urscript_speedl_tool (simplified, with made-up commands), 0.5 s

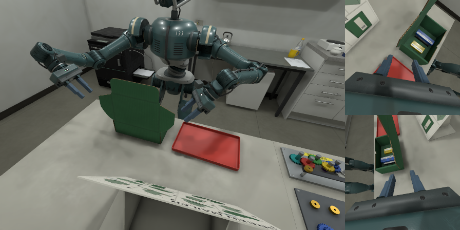R -356 379 592, 68 71 -21, -29 0 -96, 40. L 79 410 513, -64 76 -6, -15 -4 99, 53. Base. Camera 1387, 4 63 77, 100 -6 0

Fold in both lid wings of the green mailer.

right: speedl(in_tool([0.000, 0.000, 0.000, 0.00, 0.00, 0.00]), a=5)
right: rq_move(162)
left: speedl(in_tool([0.052, -0.077, -0.029, -0.45, 0.12, 0.54]), a=5)
left: rq_move(132)
set_base([0.000, 0.000, 0.000])
